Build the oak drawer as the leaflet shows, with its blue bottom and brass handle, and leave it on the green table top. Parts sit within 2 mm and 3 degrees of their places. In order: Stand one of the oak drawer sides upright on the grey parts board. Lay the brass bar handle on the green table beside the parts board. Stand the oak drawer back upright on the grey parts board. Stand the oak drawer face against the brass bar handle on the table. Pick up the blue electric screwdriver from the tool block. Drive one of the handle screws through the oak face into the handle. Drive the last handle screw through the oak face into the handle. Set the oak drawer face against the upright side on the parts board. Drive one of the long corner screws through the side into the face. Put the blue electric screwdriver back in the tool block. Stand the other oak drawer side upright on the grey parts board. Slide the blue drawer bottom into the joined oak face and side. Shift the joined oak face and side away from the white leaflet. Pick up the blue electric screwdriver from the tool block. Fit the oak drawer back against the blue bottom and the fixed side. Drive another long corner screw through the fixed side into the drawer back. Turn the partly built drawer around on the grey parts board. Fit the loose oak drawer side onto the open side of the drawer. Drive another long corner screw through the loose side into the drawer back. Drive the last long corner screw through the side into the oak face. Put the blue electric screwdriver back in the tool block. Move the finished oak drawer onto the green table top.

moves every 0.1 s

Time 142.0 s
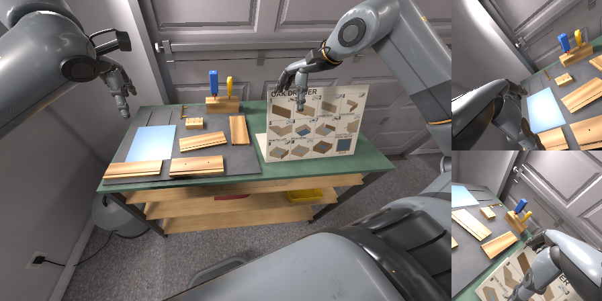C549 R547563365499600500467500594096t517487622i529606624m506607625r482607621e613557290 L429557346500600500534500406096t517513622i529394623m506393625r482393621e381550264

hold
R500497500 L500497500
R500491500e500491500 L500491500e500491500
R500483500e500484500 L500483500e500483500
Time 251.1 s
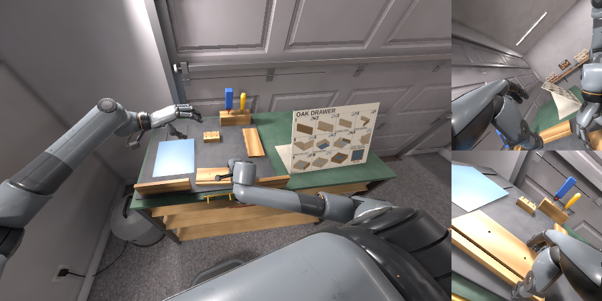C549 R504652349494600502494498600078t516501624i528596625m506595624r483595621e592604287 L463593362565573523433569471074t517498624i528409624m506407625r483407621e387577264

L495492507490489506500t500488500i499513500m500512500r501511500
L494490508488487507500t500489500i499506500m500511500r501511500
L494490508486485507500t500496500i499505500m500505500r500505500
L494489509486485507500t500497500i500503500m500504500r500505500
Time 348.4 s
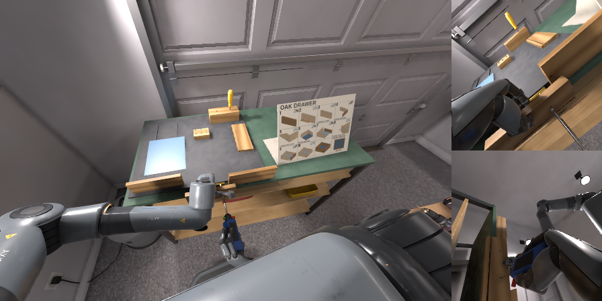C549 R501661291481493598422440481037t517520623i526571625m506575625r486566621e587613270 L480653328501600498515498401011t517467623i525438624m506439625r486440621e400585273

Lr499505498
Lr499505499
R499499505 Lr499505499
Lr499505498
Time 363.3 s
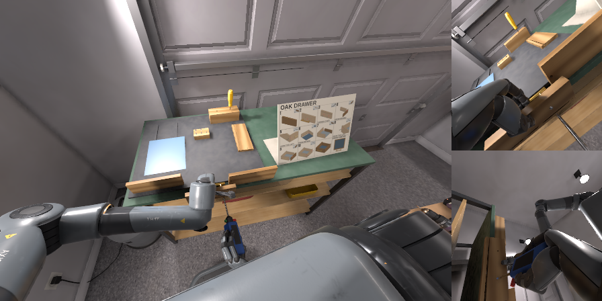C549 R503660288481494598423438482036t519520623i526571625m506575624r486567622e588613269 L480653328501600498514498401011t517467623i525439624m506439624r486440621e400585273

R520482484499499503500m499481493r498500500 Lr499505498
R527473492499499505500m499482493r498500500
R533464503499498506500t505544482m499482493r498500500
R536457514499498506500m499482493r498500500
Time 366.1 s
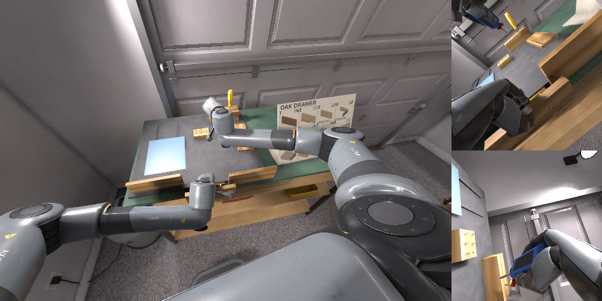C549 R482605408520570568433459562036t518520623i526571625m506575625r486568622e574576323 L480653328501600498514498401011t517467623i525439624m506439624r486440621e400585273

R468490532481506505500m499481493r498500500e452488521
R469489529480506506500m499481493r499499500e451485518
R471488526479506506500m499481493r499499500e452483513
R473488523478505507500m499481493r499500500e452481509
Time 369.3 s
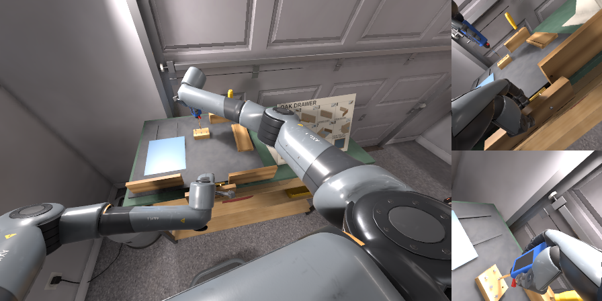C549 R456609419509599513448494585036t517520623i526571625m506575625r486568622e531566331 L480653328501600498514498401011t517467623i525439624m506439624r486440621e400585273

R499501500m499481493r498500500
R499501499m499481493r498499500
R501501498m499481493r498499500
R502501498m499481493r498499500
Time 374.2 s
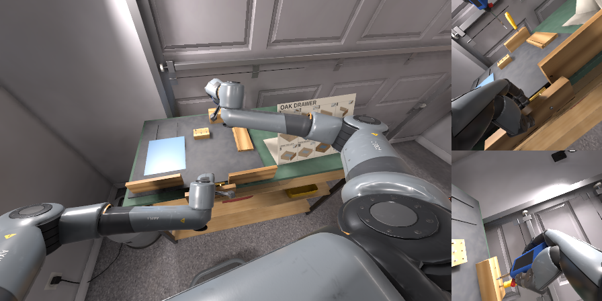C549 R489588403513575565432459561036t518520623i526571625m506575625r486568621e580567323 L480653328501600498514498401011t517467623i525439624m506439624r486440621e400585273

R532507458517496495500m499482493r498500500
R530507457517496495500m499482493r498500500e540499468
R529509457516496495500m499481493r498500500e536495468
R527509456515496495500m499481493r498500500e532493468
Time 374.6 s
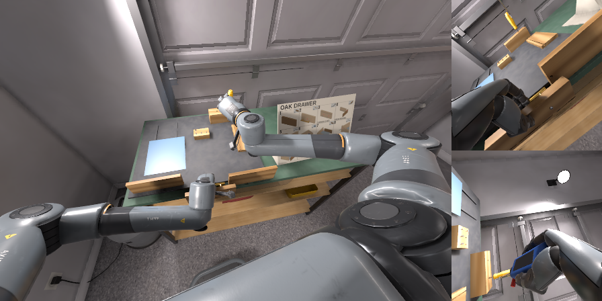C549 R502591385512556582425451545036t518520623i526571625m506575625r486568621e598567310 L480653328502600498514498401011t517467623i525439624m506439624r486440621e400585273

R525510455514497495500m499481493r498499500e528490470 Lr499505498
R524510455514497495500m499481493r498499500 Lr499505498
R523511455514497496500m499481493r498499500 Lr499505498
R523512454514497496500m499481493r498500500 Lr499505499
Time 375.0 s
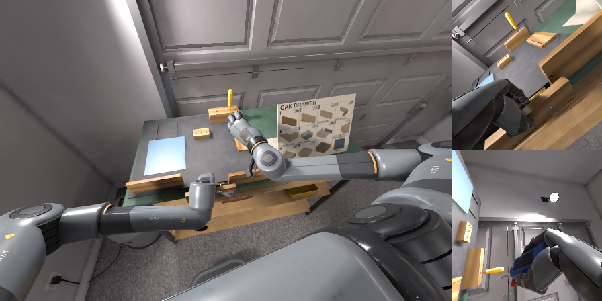C549 R510594368511539592421448531036t518520623i526571625m506575625r486567621e609562297 L480653328502600498514498401011t517467623i525439624m506439624r486440621e400585273

R522513453513497495500m499481493r498500500 Lr499505499
R521514451513497495500m499481493r498500500 Lr499505498
R519516450513497496500m499481493r498500500 Lr499506498
R518518449513497496500m499481493r498500500
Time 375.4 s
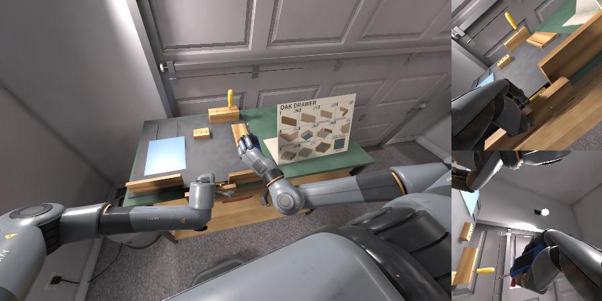C549 R520601345507517598416448515036t518520623i526571625m506575625r486568621e614558288 L480653328501600498514498401011t517467623i525439624m506439624r486440621e400585273

R517519448512496496500m499481493r498500500e504504489 Lr499505498
R516521447512496496500m499481493r498500500
R513523447511496496500m499481493r498499500
R511525446511497497500m499481493r498499500
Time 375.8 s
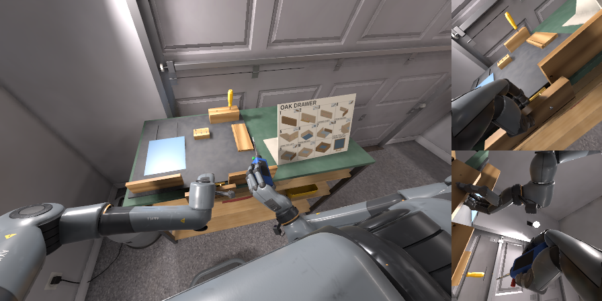C549 R525609322500500600412452501036t518520623i526571625m506575625r486568621e615562283 L480653328501600498514498401011t517467623i525439624m506439624r486440621e400585273

R508528446510496497500m499481493r498500500 Lr499505498
R504532446509496498500m499481493r498500500 Lr499505498
R500536448508495499500m499481493r498500500 Lr499505498
R495539450506495500500i498472490m499481493r498500500 Lr499505499
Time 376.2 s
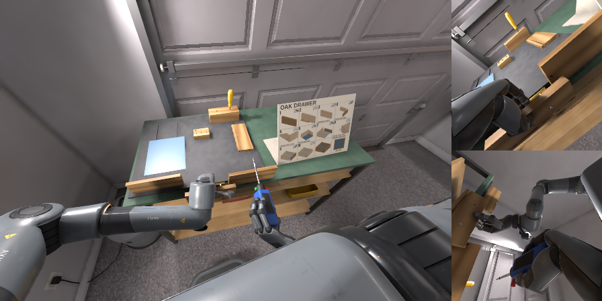C549 R526623299493487599412455488036t518520623i526571625m506575625r486568621e615576275 L480653328501600498514498401011t517467623i525438624m506439624r486440621e400585273

R489541455504495501500m499481493r498500500 Lr499505499
R484544459502495502500t504544483m499481493r498500500 Lr499505498
R478547466500495503500m499481493r498499500 Lr499506498
R473547474497495505500m499481493r498499500
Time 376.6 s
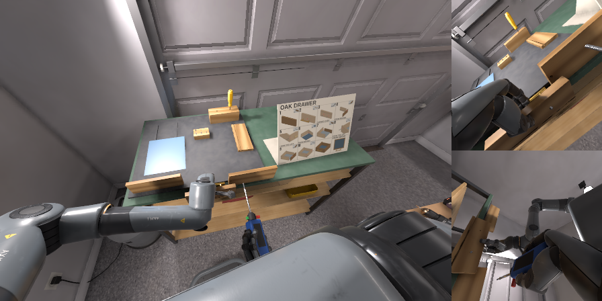C549 R519642283487484598415452480036t517520623i526571625m506575625r486568621e607595267 L480653328501600498515498401011t517467623i525438624m506439624r486440621e400585273

R468545482495496506500m499481493r498499500 Lr499505498
R464542487495496506500m499481493r498500500
R461534491495497505500m499481493r498500500
R459525493496498503500m499481493r498500500
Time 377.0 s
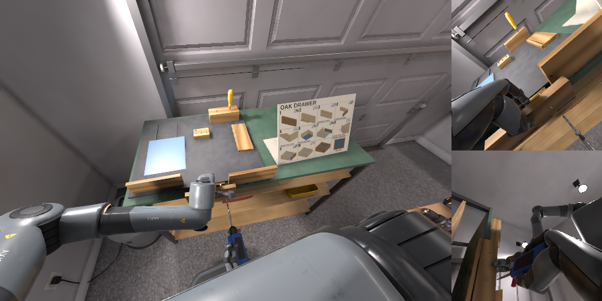C549 R503658278483489598420443480036t517520623i526571625m506575625r486568621e591612261 L480653328501600498514498401011t517467623i525438624m506439624r486440621e400585273

R459514493497499501500m499481493r498499500
R460506494m499481493r498499500
R463501496m499481493r498499500
R467499498m499481493r498499500
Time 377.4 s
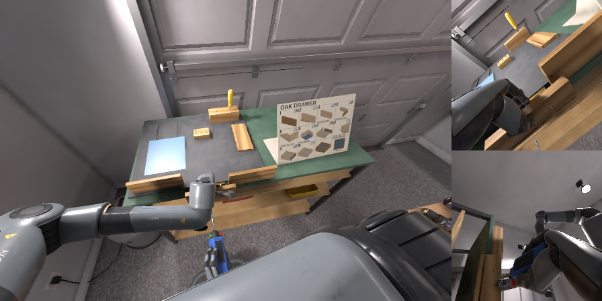C549 R489661276483490598421442480036t517520623i526571625m506575625r486568622e578620259 L480653328501600498514498401011t517467623i525438624m506439624r486440621e400585273

R474498500m499481493r498500500 Lr499505498
R481497501m499481493r498500500 Lr499505498
R488497502m499481493r498500500 Lr499505498
R494498503m499481493r498499500 Lr499505499
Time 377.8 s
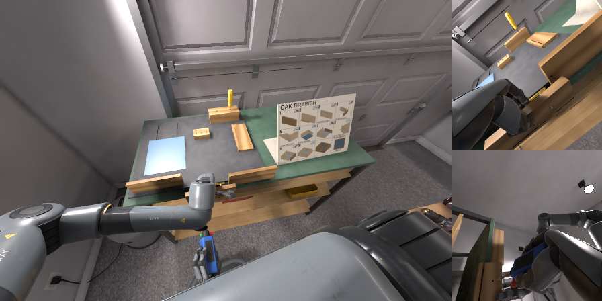C549 R480661276483491598420443481036t517520623i526571625m506575625r486568622e573622258 L480653328501600498514498401011t517467623i525438624m506439624r486440621e400585273

R497498502m499481493r498499500 Lr499505499
R499499501t506544483m499481493r498499500 Lr499505498
Rm499481493r498499500 Lr499506498
Rm499481493r498500500
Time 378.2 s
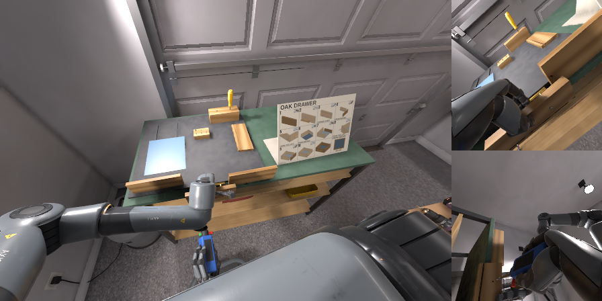C549 R479660277483491598421443480036t517520623i526571625m506575625r486568622e573622259 L480653328501600498515498401011t517467623i525439624m506439624r486440621e400585273

Rt505544482m499481493r498500500 Lr499505498
Rm499481493r498500500
Rm499481493r498499500
Rm499481493r498499500
Rm499481493r498499500
Rm499481493r498500500
R500501504m499481493r498500500
R500503509m499481493r498500500
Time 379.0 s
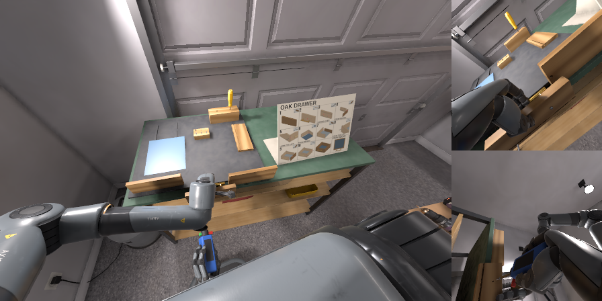C549 R479661278482491598421442480036t517520623i526571625m506575625r486568622e573622259 L480653328502600498515498401011t517467623i525439624m506439624r486440621e400585273

R500503509m499481493r498499500
R500502504m499481493r498499500
Rm499481493r498499500
Rm499481493r498500500
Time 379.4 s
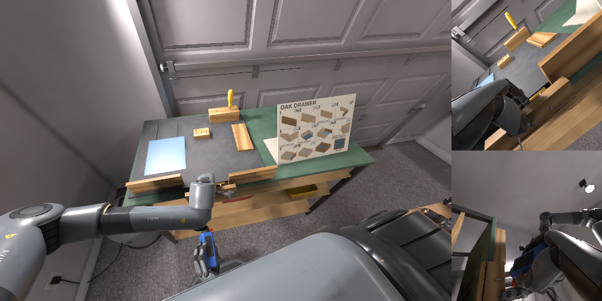C549 R479662280482491598421442480036t517520623i526571625m506575625r486568622e572622260 L480653328502600498515498401011t517467623i525439624m506439624r486440621e400585273

R500499500m499481493r498500500
R499499502m499481493r498500500
R499499504m499481493r498499500
R499499505m499481493r498499500
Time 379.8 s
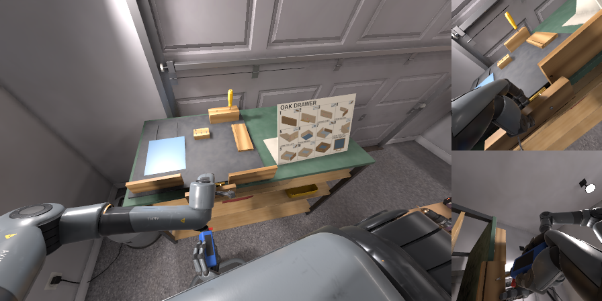C549 R479662281482491598421443481036t517520623i526571625m506575625r486568622e572622260 L480653328502600498515498401011t517467623i525439624m506439624r486440621e400585273

R499500505m499481493r498499500
R499500505m499481493r498500500
R499499505m499481493r498500500
R499499506m499481493r498500500
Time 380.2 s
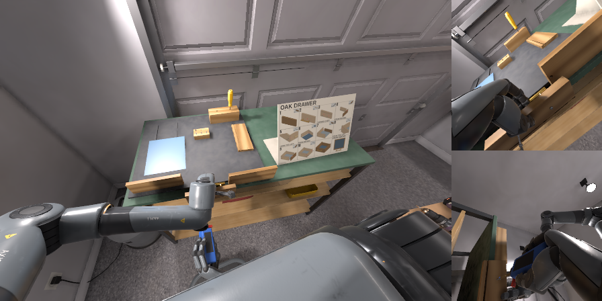C549 R478662283482491598421443480036t517520623i526571625m506575625r486568622e572622261 L480653328502600498515498401011t517467623i525439624m506439624r486440621e400585273

R499499506m499481493r498499499
R499499505m499481493r498499499
R499499505m499481493r498499500
R499500505m499481493r498500500
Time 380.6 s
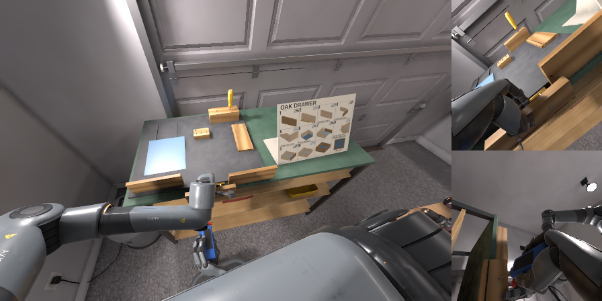C549 R478662286482491598421442480036t517520623i526571625m506575625r486568621e572622263 L480653328502600498515498401011t517467623i525439624m506439624r486440621e400585273

R499500506m499481493r498500500
R499499506m499481493r498499500
R500499500m499481493r498499500
Rm499481493r498499500
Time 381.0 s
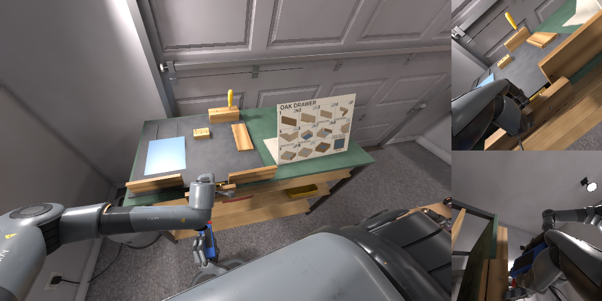C549 R478662286482491598421442480036t517520623i526571625m506575625r486568621e572622263 L480653328501600498514498401011t517467623i525439624m506439624r486440621e400585273

R500500500m499481493r498499500
Rm499481493r498499500
Rm499481493r498500500
Rm499481493r498500500
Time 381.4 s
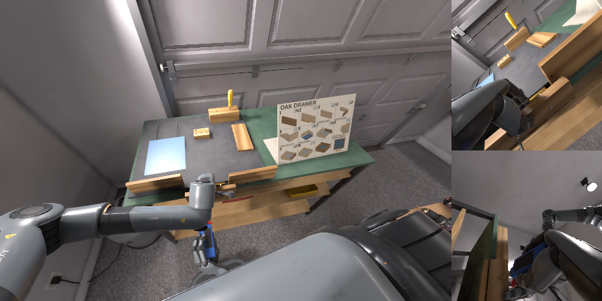C549 R478662286482491598421442480036t517520623i526571625m506575625r486568621e572622263 L480653328502600498514498401011t517467623i525439624m506439624r486440621e400585273

Rm499481493r498500500
Rm499481493r498499500
Rm499481493r498499500
Rm499481493r498499500
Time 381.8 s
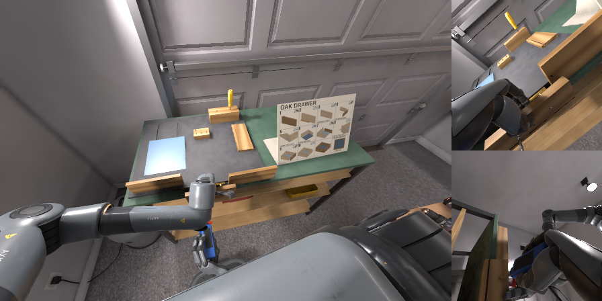C549 R478662286482491598421442480036t517520623i526571625m506575625r486568621e572622263 L480653328502600498514498401011t517467623i525439624m506439624r486440621e400585273

Rm499481493r498499500
Rm499481493r498499500
R500499501m499481493r498500500
R500499502m499481493r498500500
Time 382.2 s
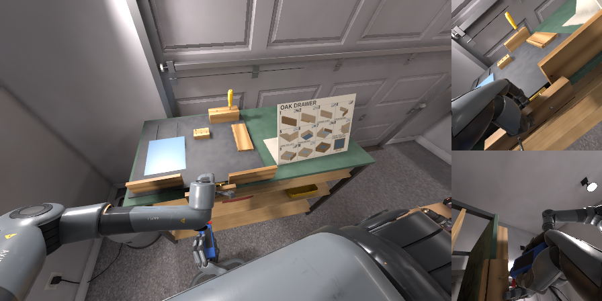C549 R478662286482491598421442480036t517520623i526571625m506575625r486568621e572622263 L480653328501600498515498401011t517467623i525439624m506439624r486440621e400585273

R499499503m499481493r498500500
Rm499481493r498499500
R499499504m499481493r498499500
Rm499481493r498499500
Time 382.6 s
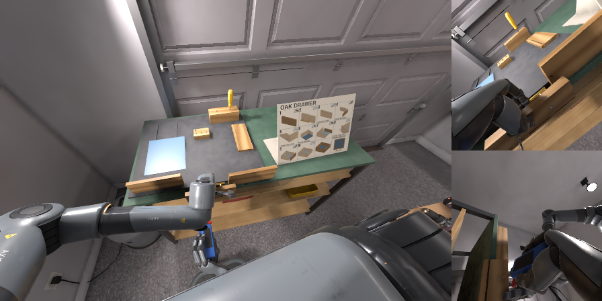C549 R477662287482491598421442480036t517520623i526571625m506575625r486568621e572622264 L480653328501600498514498401011t517467623i525439624m506439624r486440621e400585273

Rm499481493r498499500
Rm499481493r498500500
Rt506544483m499481493r498500500
R500499504m499481493r498500500
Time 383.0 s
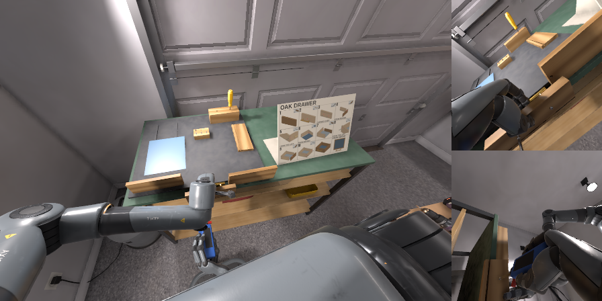C549 R477662287482491598421443480036t517520623i526571625m506575625r486568621e572622264 L480653328501600498514498401011t517467623i525439624m506439624r486440621e400585273

Rm499481493r498499500
Rm499481493r498499500
Rm499481493r498499500
Rm499481493r498500500
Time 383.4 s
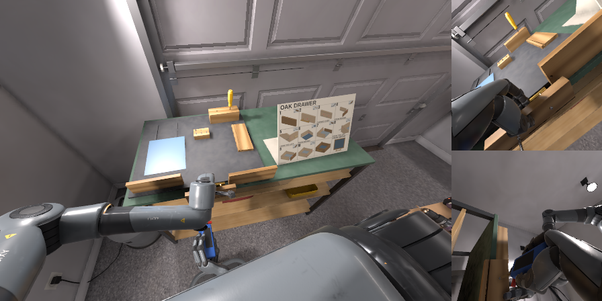C549 R477662287482491598421443480036t517520623i526571625m506575625r486568621e572622264 L480653328501600498514498401011t517467623i525439624m506439624r486440621e400585273

R499499505m499481493r498500500
Rm499481493r498500500
Rm499481493r498499500
Rm499481493r498499500
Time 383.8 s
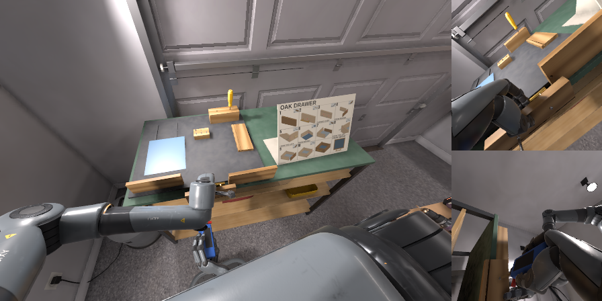C549 R477662287482491598421443480036t517520623i526571625m506575625r486568621e572622264 L480653328501600498514498401011t517467623i525439624m506439624r486440621e400585273

Rm499481493r498499500
Rm499481493r498500500
R499498504500500501500m499481493r498500500
R499497504m499481493r498500500
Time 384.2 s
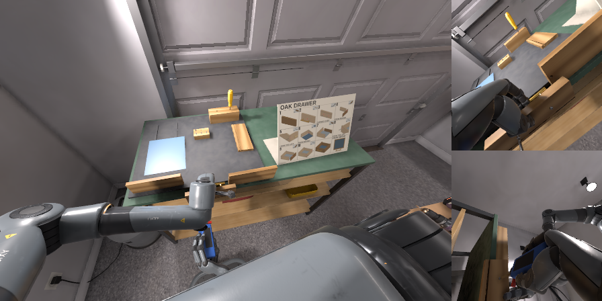C549 R477662287482491598421442480036t517520623i526571625m506575625r486568622e572622264 L480653328501600498514498401011t517467623i525439624m506439624r486440621e400585273

Rm499481493r498499500
R501498504t506544482m499482493r498499500
R501499504m499481493r498499500
R501500505m499481493r498500500
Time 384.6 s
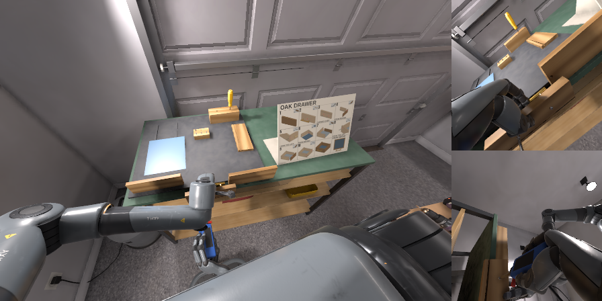C549 R478661287482491598421442480036t517520623i526571625m506575625r486567622e572622264 L480653328501600498514498401011t517467623i525439624m506439624r486440621e400585273

Rm499482493r498500500
R501500504m499482493r498500500
R500501504m499481493r498500500
R499501504m499481493r498500500
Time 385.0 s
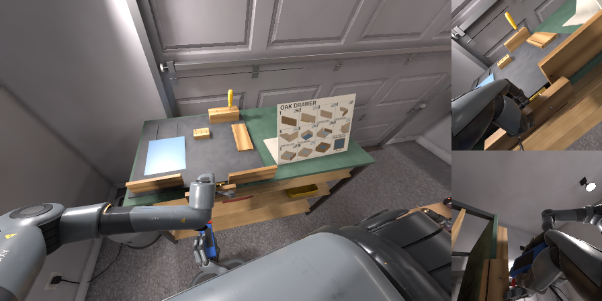C549 R478662287482491598421442480036t517520623i526571625m506575625r486568622e572622264 L480653328501600498514498401011t517467623i525439624m506439624r486440621e400585273

Rm499481493r498500500
R498500504m499482493r498499500
R498500504m499482493r498499500
R498499504m499482493r498499500
